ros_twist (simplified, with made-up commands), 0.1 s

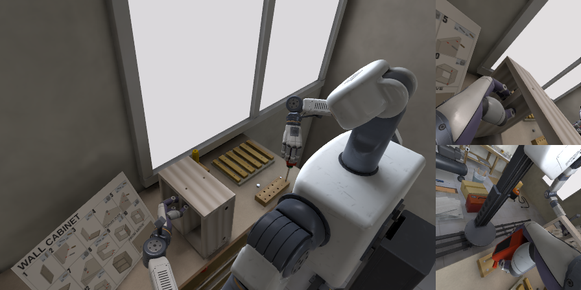R 378 -363 188, -5 5 -100, -64 76 6, 36, tips 14 19 124, 21 69 126, 4 70 126, -13 62 122, -28 63 109. L 487 140 193, -1 -98 -18, -100 1 0, 10, tips 15 -33 124, 23 -58 125, 7 -58 125, -10 -42 56, -22 -42 51. Base. Camera -71 545 1031, 54 -55 -64, -69 -73 4

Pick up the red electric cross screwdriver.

right_twist: {linear: {x: 0.000, y: 0.000, z: 0.000}, angular: {x: 0.00, y: 0.00, z: 0.00}}
right_gripper: {position: 0.021}
right_thumb: {thumb_x: 0.000, thumb_y: 0.000, thumb_z: 0.000}
right_index: {index_x: 0.000, index_y: 0.000, index_z: 0.000}
right_middle: {middle_x: 0.000, middle_y: 0.000, middle_z: 0.000}
right_ring: {ring_x: 0.000, ring_y: 0.000, ring_z: 0.000}
right_little: {little_x: 0.000, little_y: 0.000, little_z: 0.000}
left_twist: {linear: {x: 0.000, y: 0.000, z: 0.000}, angular: {x: 0.00, y: 0.00, z: 0.00}}
left_gripper: {position: 0.000}
left_thumb: {thumb_x: 0.000, thumb_y: 0.000, thumb_z: 0.000}
left_index: {index_x: 0.000, index_y: 0.000, index_z: 0.000}
left_middle: {middle_x: 0.000, middle_y: 0.000, middle_z: 0.000}
left_ring: {ring_x: 0.000, ring_y: 0.000, ring_z: 0.000}
left_little: {little_x: 0.000, little_y: 0.000, little_z: 0.000}
cmd_vel: {linear: {x: 0.000, y: 0.000}, angular: {z: 0.00}}
